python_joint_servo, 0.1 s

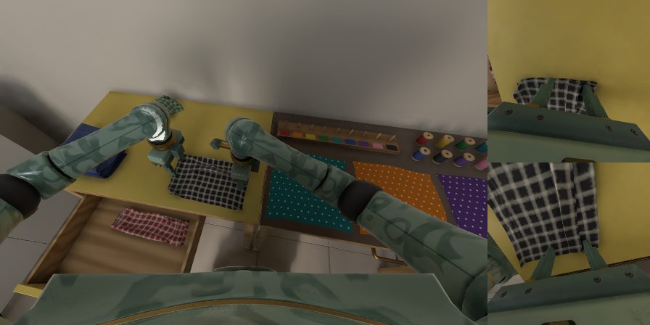R joints 49 6 -61 93 88 -134 37, 428 0 779, 1 0 -100, 98 -21 0, 55. L joints 56 41 -62 99 94 -111 159, 478 225 780, 0 0 -100, 96 -29 0, 55. Torso joints 285. Base. Head 0 58. Camera 157 0 1305, 53 0 -85, 0 -100 0
right.servo_j([0.862, 0.108, -1.066, 1.615, 1.531, -2.332, 0.644])
right.gripper.move(0.055)
left.servo_j([0.971, 0.716, -1.083, 1.730, 1.639, -1.940, 2.771])
left.gripper.move(0.055)
torso.move(0.285)
base.move(0.000, 0.000, 0.000)
head.move(-0.001, 1.011)

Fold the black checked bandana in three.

right.servo_j([0.855, 0.111, -1.079, 1.635, 1.537, -2.339, 0.670])
right.gripper.move(0.062)
left.servo_j([0.961, 0.734, -1.085, 1.761, 1.638, -1.937, 2.784])
left.gripper.move(0.062)
